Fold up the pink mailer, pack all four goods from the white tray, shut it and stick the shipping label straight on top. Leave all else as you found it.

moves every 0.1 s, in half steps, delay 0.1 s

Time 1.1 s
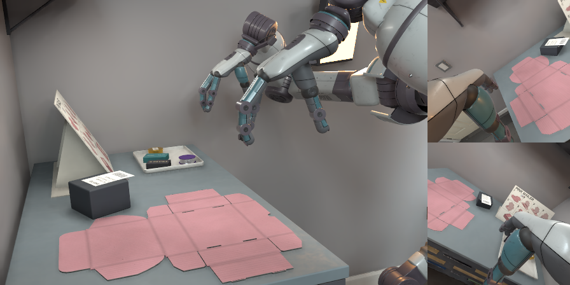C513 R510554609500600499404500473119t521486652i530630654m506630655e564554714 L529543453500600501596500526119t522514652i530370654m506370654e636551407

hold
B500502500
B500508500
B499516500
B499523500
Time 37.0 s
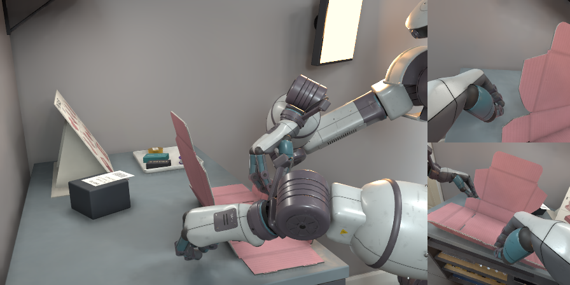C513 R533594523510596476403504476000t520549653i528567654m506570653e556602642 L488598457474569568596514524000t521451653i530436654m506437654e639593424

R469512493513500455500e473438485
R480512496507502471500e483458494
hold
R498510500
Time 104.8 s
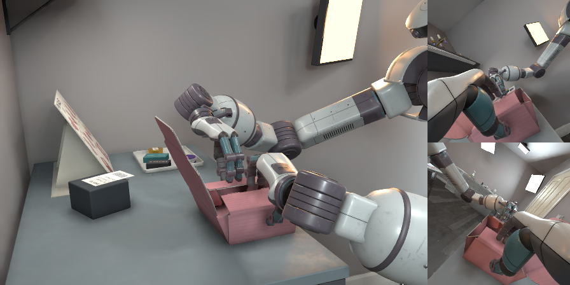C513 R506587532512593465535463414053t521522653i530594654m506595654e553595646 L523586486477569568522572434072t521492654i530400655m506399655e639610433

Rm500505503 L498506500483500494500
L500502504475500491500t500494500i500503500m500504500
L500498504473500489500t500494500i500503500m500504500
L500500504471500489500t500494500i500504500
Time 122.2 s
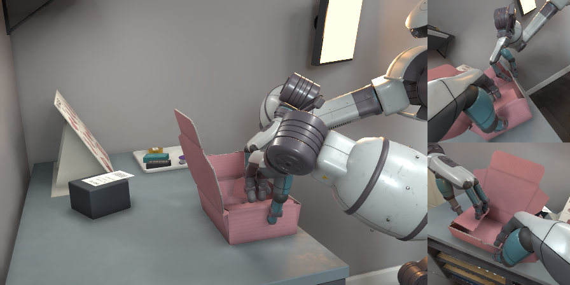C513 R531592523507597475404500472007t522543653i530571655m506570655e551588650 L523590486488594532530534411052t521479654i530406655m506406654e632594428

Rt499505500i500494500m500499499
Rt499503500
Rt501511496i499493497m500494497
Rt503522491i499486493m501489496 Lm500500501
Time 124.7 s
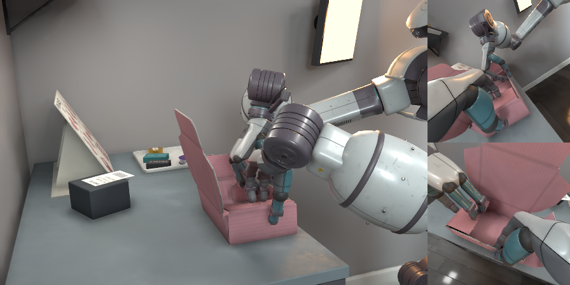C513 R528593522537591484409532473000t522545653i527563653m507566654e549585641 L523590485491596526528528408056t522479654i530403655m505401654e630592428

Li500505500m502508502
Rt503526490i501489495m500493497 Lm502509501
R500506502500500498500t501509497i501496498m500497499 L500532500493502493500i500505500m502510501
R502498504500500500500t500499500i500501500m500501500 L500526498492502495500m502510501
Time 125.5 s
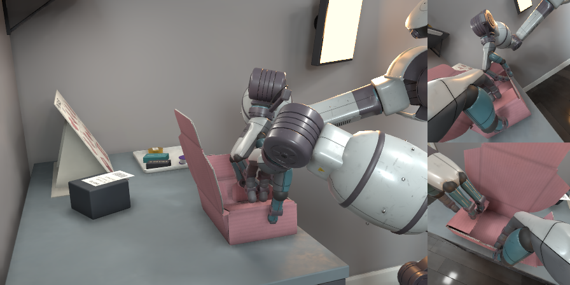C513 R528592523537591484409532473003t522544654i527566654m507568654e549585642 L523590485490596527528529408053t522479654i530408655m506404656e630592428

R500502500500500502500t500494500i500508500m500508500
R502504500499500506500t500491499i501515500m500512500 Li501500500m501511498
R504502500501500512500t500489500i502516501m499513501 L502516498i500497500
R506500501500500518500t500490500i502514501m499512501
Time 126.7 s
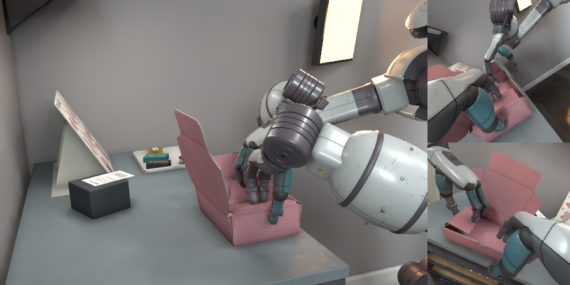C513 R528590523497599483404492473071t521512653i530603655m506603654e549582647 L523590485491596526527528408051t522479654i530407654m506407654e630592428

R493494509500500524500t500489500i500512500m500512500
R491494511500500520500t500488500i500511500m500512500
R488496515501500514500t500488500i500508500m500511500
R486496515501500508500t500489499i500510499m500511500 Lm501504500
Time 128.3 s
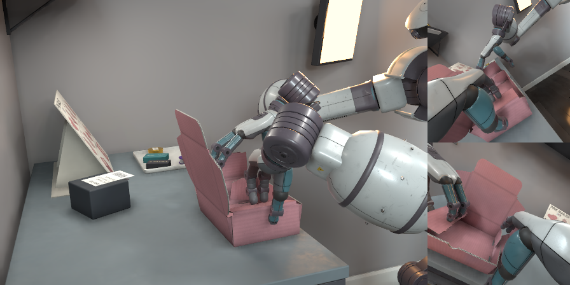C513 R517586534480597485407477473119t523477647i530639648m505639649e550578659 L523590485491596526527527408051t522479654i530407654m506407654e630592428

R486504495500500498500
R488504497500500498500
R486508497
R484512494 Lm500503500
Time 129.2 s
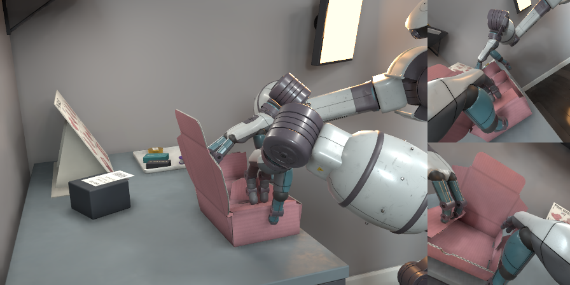C513 R513588533482597486406479472119t521476646i530639648m505639649e550579658 L523590485491596526527527408052t522478654i530407654m506406654e630592428

R495502493500496498500i500496503m500496503
R493502493500494498500t500502501i500499500m500501500
R493502493500494498500t500507502i500496501m500498500
R492502495500494498500t500501500i500498501m500499501
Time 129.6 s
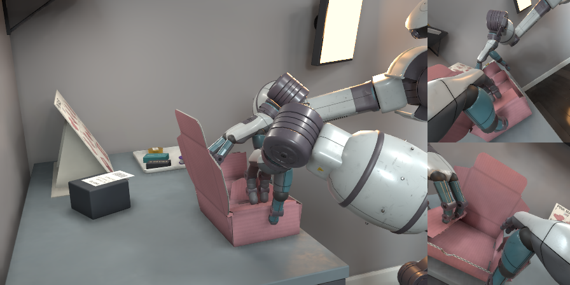C513 R512588532484598485407480470119t521480649i530637650m506637651e550579657 L523590485491596526527527408052t522478654i530407654m506406654e630592428

R494502495
R496508496500498500500
R498514498
R498516500
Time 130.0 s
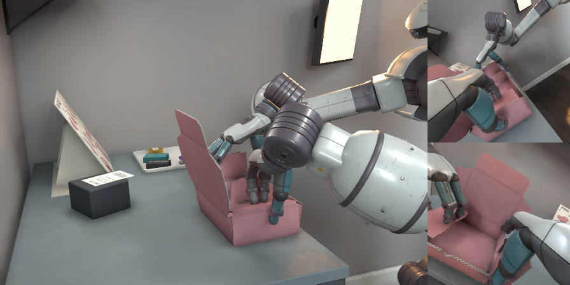C513 R511589531485598485408481467119t521482649i530635651m506636652e550579657 L523590485491596526527527408052t522478654i530407654m506406654e630592428

R498514500e502498504
Re500496502
R498510498m500498500 Lm500501500
hold
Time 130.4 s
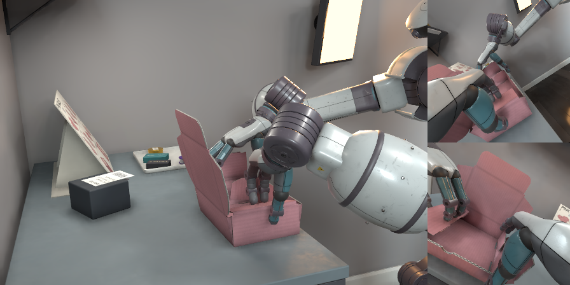C513 R511590531484597485408480467119t521481649i530635651m506637651e550579658 L523590485491596526527527408052t522478654i530407654m506406655e630592428

hold
R496510498t500501501i500499501 Lm501501501
Rt500504503i500495503m500495504
R494510495t500508504i500492504m500491504
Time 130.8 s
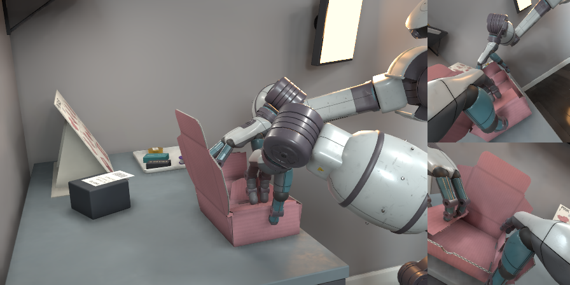C513 R511591531483597484408479467119t521481649i530635651m506636651e550579658 L523590485491596526528527408052t522478654i530407654m506406654e630592428

Rt500510504i500489503m500489504
R494512497t501502500i500495501m500487502 L498510500
Ri500497500m500487502 L498508500
R496512498503500494500t501500500i500499500m500493501 L498506500
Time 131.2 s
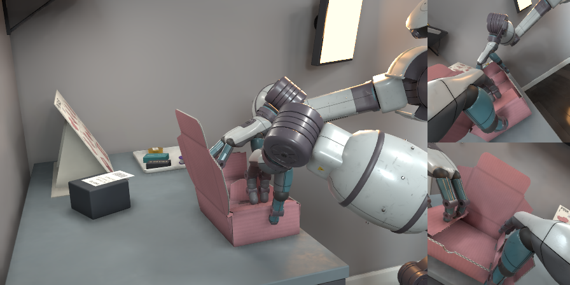C513 R511590530483597484408478467119t521485651i530624655m506634653e550579658 L523590485491596526528527408052t522478654i530407654m506406654e630592428

Rt500507503i500496502m500498501 L500504500
Rt500509503i500496501 L500502500500500500500
R498512500t500508503
L498502498
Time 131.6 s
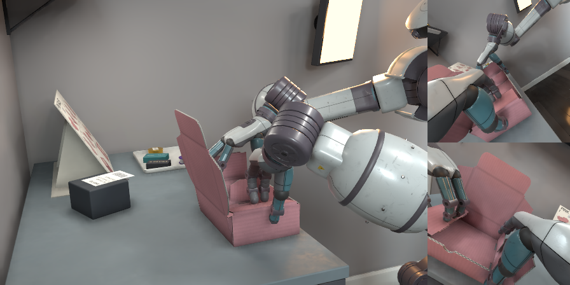C513 R511590530483597485408479467119t521487652i530620656m506635652e550579658 L524590485491596526528527408051t522478654i530407654m506407655e630592428

hold
Rt500507502i500498500m500493502
Lm499500500
hold
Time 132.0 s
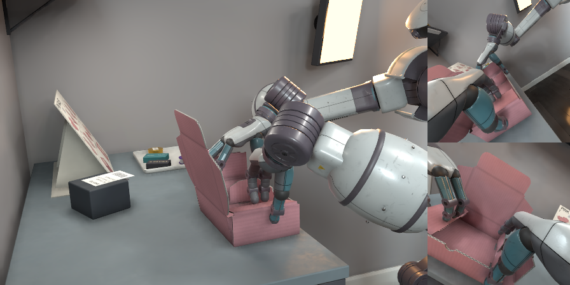C513 R511590530483597485408479467116t521490653i530619656m506634653e550579658 L524590485491596525528527408051t522478654i530407654m506407655e630592427

Lm499499500
hold
Lt500499499
L496504502
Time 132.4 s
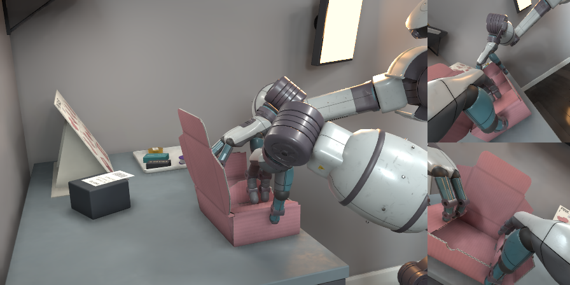C513 R511590530483597485408478467113t521491653i530618656m506632653e550579658 L524590485491596525528527408052t522479654i530407654m505406655e630592428

hold
L496504500t500498500
hold
hold
R498514500
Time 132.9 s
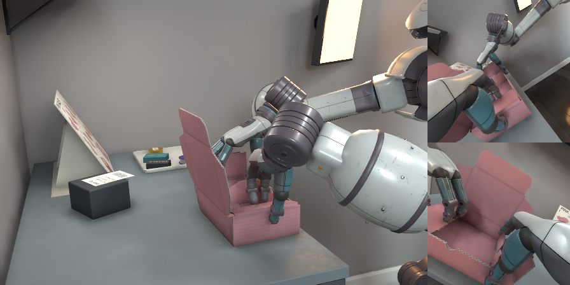C513 R511590530483597485408478467113t521491653i530618656m506632653e550579658 L524590485491596525528527408052t522479653i530407654m505406655e630592428

R500514500 Lt499498500
hold
hold
hold
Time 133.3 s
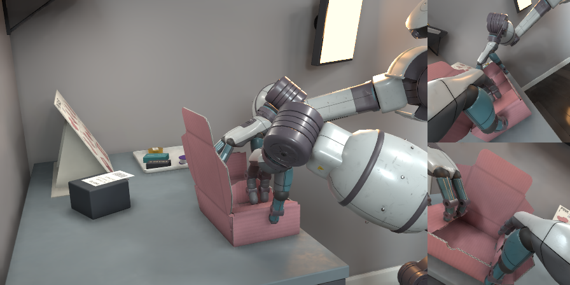C513 R511590531483597485408478467112t521492654i530618656m506632653e550579658 L524590485491596525528527408051t521478653i530407654m505406655e630592428

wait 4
L499508494512494503500t500499500i500503500m500504499e523510492
L501512488522488504500t499500500i500504500m500506499e541522490
R498512498 L503518488512492501500t500501500m500501500e529516493
L501518494496498498500t501494500i500501500m500501500
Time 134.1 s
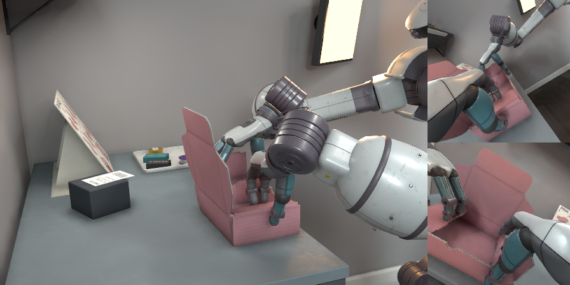C513 R511590531483597485408479467112t521492654i530618656m506632653e550579658 L524591484488594532531534411049t521478653i530409654m505408654e634594426

L496518502486500495500t501493499i500501500
L496514502484500494500i500501500m501502499
L498510502490500495500t500494499i500503500m501504499
L498506500t500495500i500504500
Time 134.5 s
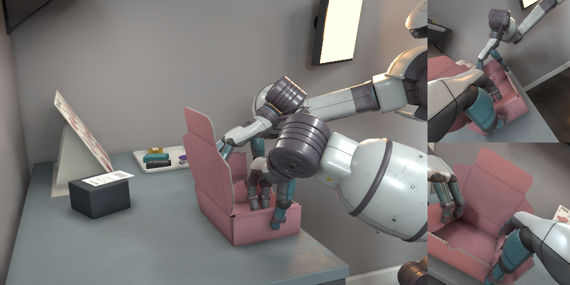C513 R511590531483597485408479467112t521492654i530618656m506631653e550579658 L524594484491596526533527410043t522474653i530410654m505409654e634593426

Lt500494499i500505499m500503500
Lt500493499i500505499m500503500
Lt500492499i500505499m500503500
Lt501492499i500505500m500503500
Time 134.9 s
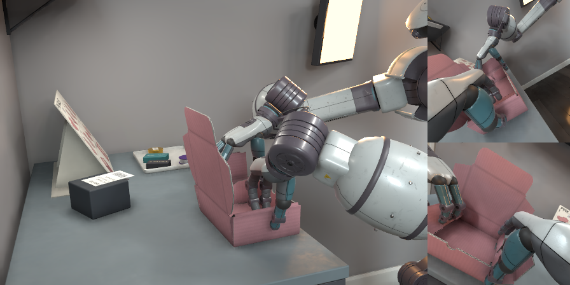C513 R511590531483597485408479467112t521493654i530618656m506631653e550579658 L524594483492597524533526409036t521470652i530414654m506413654e634593426

Lt501491499i500505500m500503500
L498504500498500500500
L498512502490500497500t500496499i500502499
L496520502484500494500t500497500i500502500m500502500
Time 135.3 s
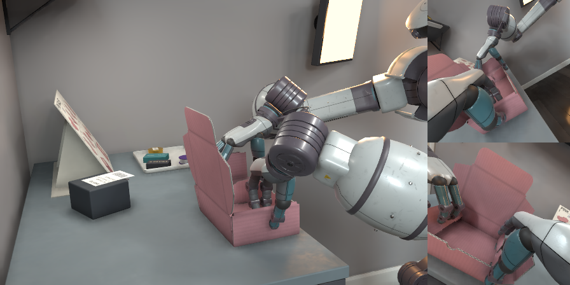C513 R511590531483597485408479467112t521493654i530618656m506631653e550579658 L524595483492597524533525409029t522466652i530417654m506416654e634593426

L496526504483500492500t500500501i500501500
L496528502483500492500t500502501i500499501m500500501
L498524502484500494500
L498516502488500497500t500499500i500501500m500501500
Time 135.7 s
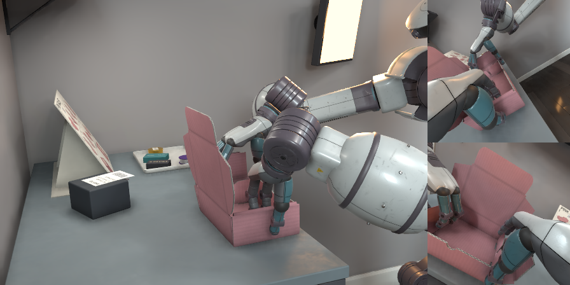C513 R511590531483597485408479467111t521493654i530618656m506631653e550579658 L524599483496599512534513407028t521466653i530418654m506417654e631591427

L496510500t500499500i500501500
hold
L498504498
Li500499500
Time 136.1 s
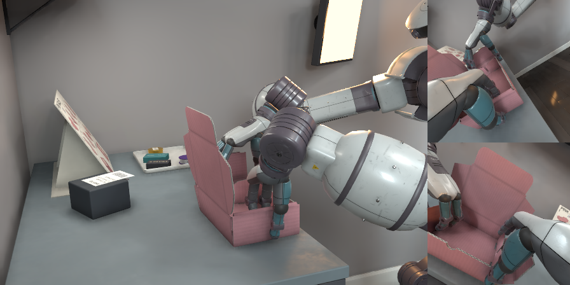C513 R511590531483597485408479467111t521493654i530618656m506631653e550579658 L524601484497600507534507406028t521466653i530418654m506418654e630590427

Lt500501500
Lt500500499
L498504500496500498500t501492498i500506499m500503499
L498506500492500497500t502481495i500513497m500507498
L498506498t502475493i499517495m500509497
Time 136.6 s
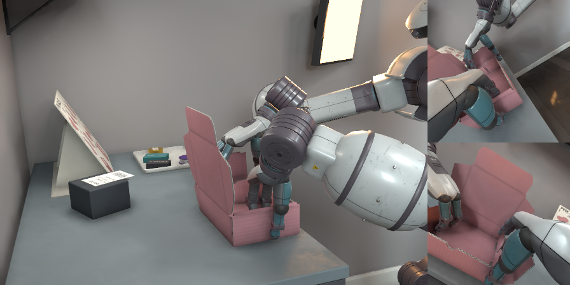C513 R511590531483597485408479467111t521493654i530618656m506631653e550579658 L524601483498600507534507406029t521466653i530417654m506418654e630590427

L498504498t502477493
Ri500499500 L498502498502500500500t501481494i499511496m500506499
L500502498t502484494i500512496m500505499
L500502498504500500500t502483494i500513496m500505499
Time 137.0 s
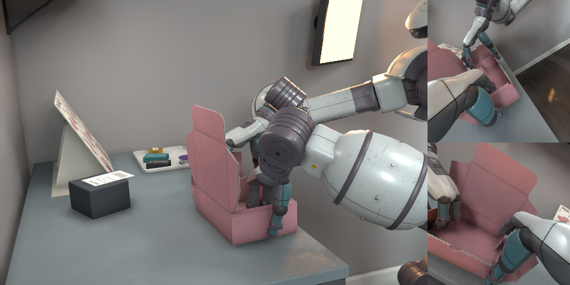C513 R511591530483597485408479467111t520493654i530618656m506632653e550579658 L524602483499600503534504406005t522452650i529427652m506426651e630589427

Lt502482493i500515495m500506498
L500500496502500500500t502481493i500516494m500507498
L500500496502500500500m500508498
L501500494t502481493i500517494m500508497
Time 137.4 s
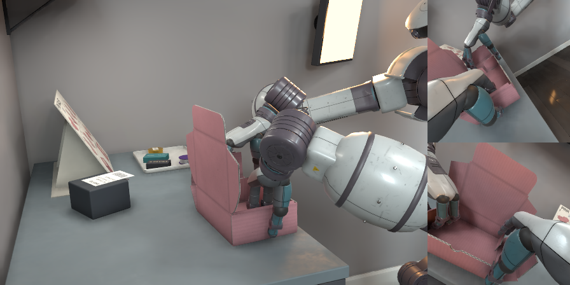C513 R511591531483597485408479467110t521494654i530616656m506632653e550579658 L524602482498600506534506406003t522451650i529427653m506427652e630590427

L501500494502500500500t502480493m501509497
L501500492
L501500492502500500500
L503500492504500500500
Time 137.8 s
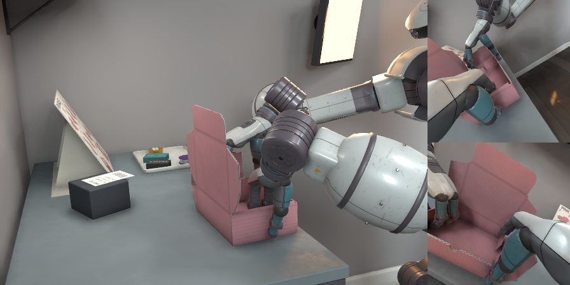C513 R511591531483597485408479467110t521494654i530616656m506632653e550579658 L525602482498600507534507406003t522451651i530427654m506427653e631590426

Li499518493m500510495
L501500494502498500500
L501500492
L501500494502500500500
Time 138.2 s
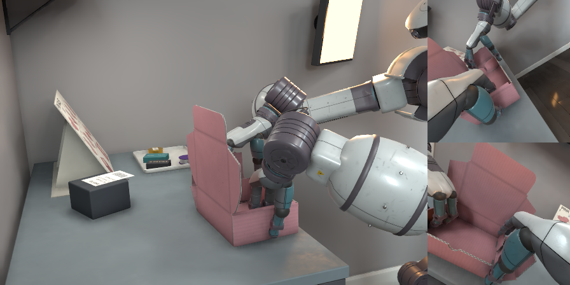C513 R511591530483597485408479467110t521494654i530616656m506632653e550579658 L525601481497600509534510407003t522451651i529427654m506427653e632591426

hold
L500502496
hold
hold
